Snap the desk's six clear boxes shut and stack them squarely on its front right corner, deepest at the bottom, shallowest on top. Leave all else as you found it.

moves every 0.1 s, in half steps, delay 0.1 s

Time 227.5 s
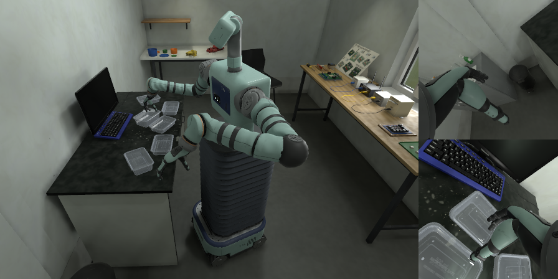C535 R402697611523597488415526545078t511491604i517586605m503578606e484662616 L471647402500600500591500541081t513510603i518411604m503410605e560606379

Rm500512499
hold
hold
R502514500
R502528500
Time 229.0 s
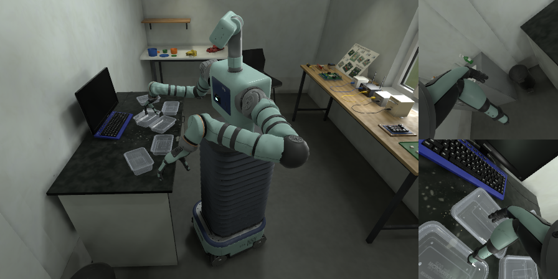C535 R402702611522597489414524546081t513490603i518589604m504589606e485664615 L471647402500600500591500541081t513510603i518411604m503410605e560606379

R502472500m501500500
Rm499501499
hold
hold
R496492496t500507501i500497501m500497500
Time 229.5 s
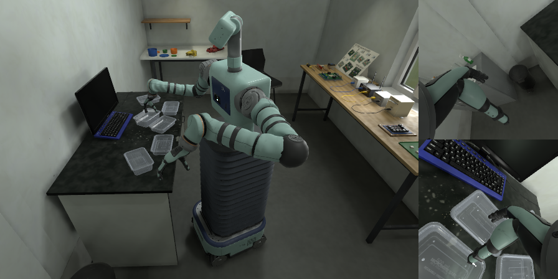C535 R402699611523597488415526545081t513490603i518589604m503590605e485663616 L471647402500600500591500541081t513510603i518411604m503410605e560606379

R491488489t500513501i500492501m500491500
R483484483t500516501i500489501m500488500
R479482479t500513500i500488500m500488500
R479486479t500513500i500489500m500488500
R485490483t500514500i500489500m500488500
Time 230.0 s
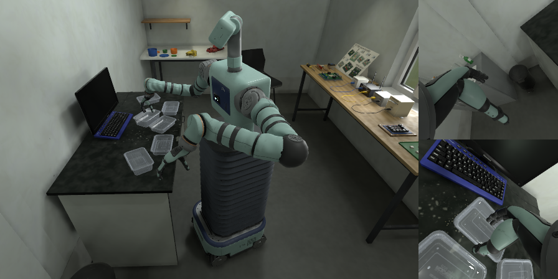C535 R397696606523597488415526545055t513508604i518575605m503576605e479662614 L471647402500600500591500541081t513510603i518411604m503410605e560606379

R493492492t500514500i500488500m500488500
Rt500506500i500489500m500488500
Rt500503500i500489500m500489500
R502498500t500502500i500495500m500495500
Ri500495500m500495500
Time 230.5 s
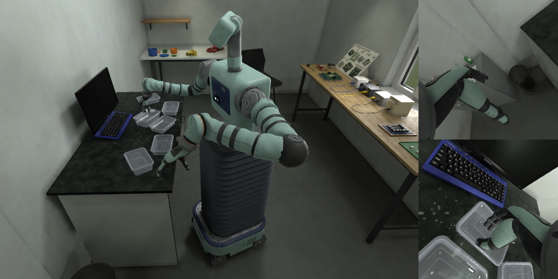C535 R396695605523597488415526545028t513519604i518559606m503559605e477662614 L471647402500600500591500541081t513510603i518411604m503410605e560606379

Rt500499500i500499500m500499500
Rt501509498i500492498m500495499
Rt500501500i500498500m500499500 B497495503
Rt501511497i500493498m500496498 B492486508
Rt499498501i500503501m500501500 B487475514
B481465520
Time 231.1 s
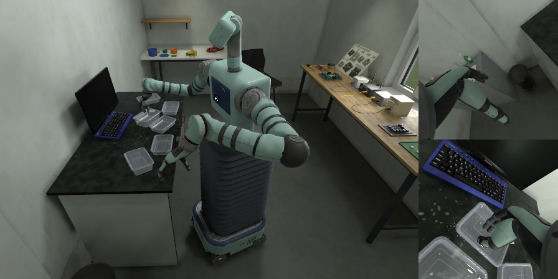C535 R395695606523597489414526544015t513526603i518553604m503555604e476662619 L473648404500600501591500542081t513510603i518411604m503410605e564605387

B476456525
B474450529
Rt500499500 B472447531
B472446531
B473448530
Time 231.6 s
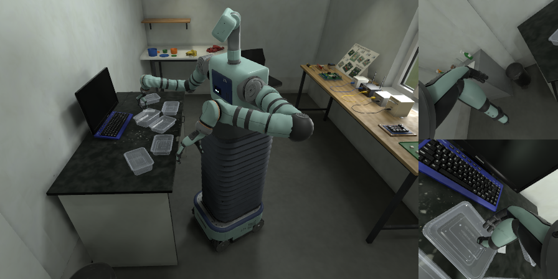C535 R387695622524597491410526534022t512522605i518556606m503556605e465662643 L486647430500600500586500552081t513510603i518411604m503410605e579606422

B475453527
B478459523
B483468518
B488479513
B495491506
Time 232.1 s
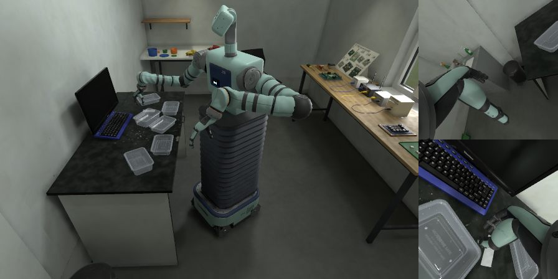C535 R378696634525597492407526526022t512522604i518557606m503556605e456662659 L495646452500600500581500559081t513510603i518411604m503410605e588606448

hold
hold
hold
hold
hold
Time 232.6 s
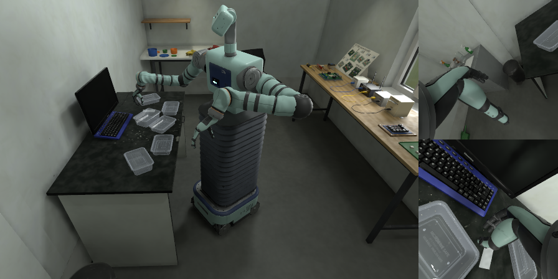C535 R378695633525597493407526526022t512522604i518557606m503556605e456662660 L496647451500600501580500560081t513510603i518411604m503410605e588606449

hold
hold
hold
hold
R500498500498502498500
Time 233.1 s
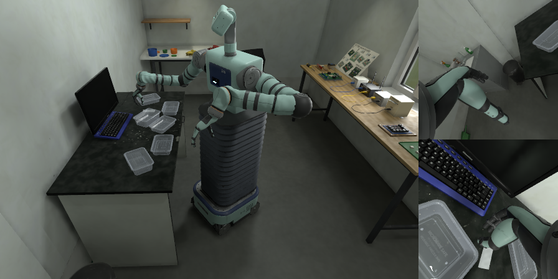C535 R378695633525597493407526526022t512522604i518557606m503556605e456662660 L495647452500600500580500559081t513510603i518411604m503410605e588606449

R500500500498502494500
R496502496497504486500
R494506494493508480500
R491508491491510477500
R491508489492512473500
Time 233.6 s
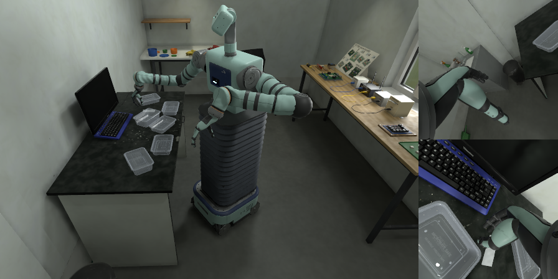C535 R377697632536592487412539529022t512522604i518557606m503556605e449661656 L496647452500600500580500559081t513510603i518411604m503410605e588606449

R491508489490512471500
R491510491490512473500
R491510491490510473500
R493508492490510473500
R495506492489510477500
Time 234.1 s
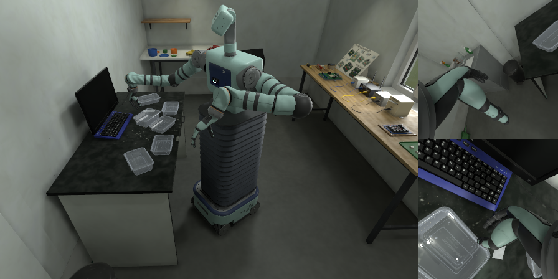C535 R375700629558577473430564532022t512522604i518557606m503556605e437655646 L495647452500600500580500559081t513510603i518411604m503410605e588606449

R495506492491508483500
R496504494495506490500
R500500498496504494500
R502498500
R502496500500500500500
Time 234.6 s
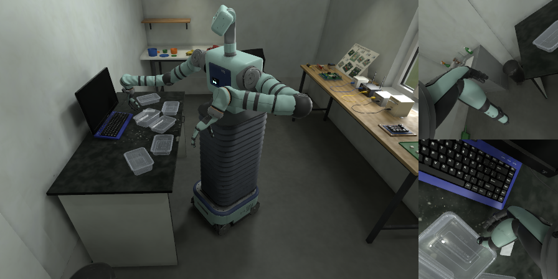C535 R373702627566567465441574531022t512522604i518557606m503556605e433652642 L495647452500600500580500559081t513510603i518411604m503410605e588605449

hold
hold
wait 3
R508504497
R514510493
R521516491
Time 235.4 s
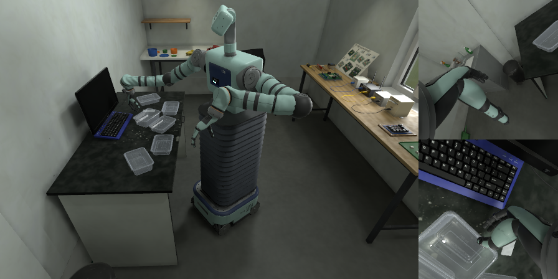C535 R375703626566567465441574531022t512522604i518557606m503556605e434654642 L495647452500600500580500559081t513510603i518411604m503410605e588605449

R525520490
R523518489
R519514491
R514510495
R508504497
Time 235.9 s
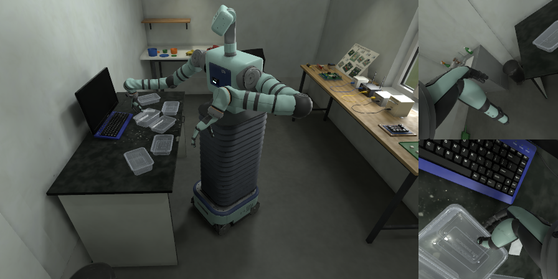C535 R380708623565567465441574532022t512522604i518557606m503556605e438658644 L496647452500600500580500559081t513510603i518411604m503410605e588605449

R504500498
hold
hold
Rt500503500i500497500m500498500
Rt500505500i500494500m500496500
Rt500505500m500496500
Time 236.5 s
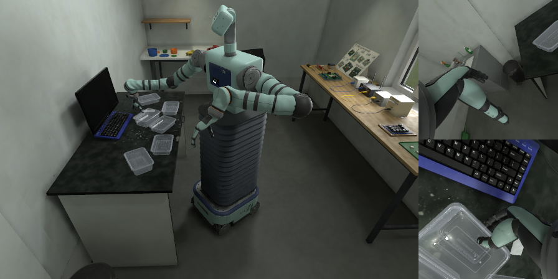C535 R380709623565567465441574531018t513524605i518554606m503555605e439659643 L496647452500600500580500559081t513510603i518411604m503410605e588605449

Rt500505500i500494500m500495500
Rt500505500i500494500m500495500
Ri500494500m500495500
Rt500505500i500493500m500495500
Rt500500499i500498499m500495500
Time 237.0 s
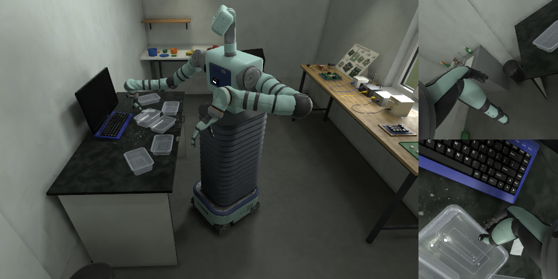C535 R380709623565567465441574532006t513529605i518547606m503548605e439659643 L496647452500600500580500559081t513510603i518411604m503410605e588605449

Ri500499499m500495500
Rt500505499i500494498m500499500
Rt501512497i500493497m500500499
Rt502519495i499491497m500499499
Rt502520494m500497498
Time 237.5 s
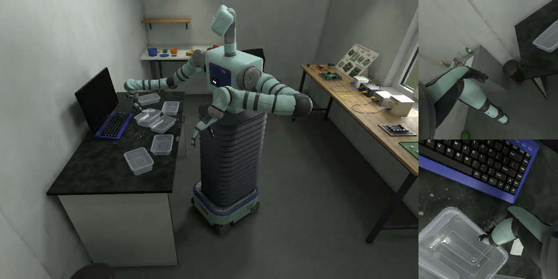C535 R380709623566567465441574532004t512528605i518543606m503545605e439659643 L496647452500600500580500559081t513510603i518411604m503410605e588605449

Rt502518494
Ri499491496
hold
hold
hold
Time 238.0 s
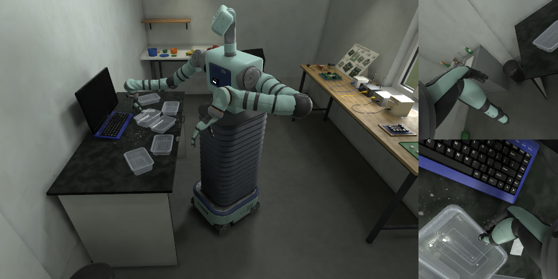C535 R380709623565567465441574532003t513530605i517545606m503546605e439659643 L495647452500600500580500559081t513510603i518411604m503410605e588605449

R502490502
R500482502502498500500
R498466504502496500500
R496450506502496500500
R499434510502494500500
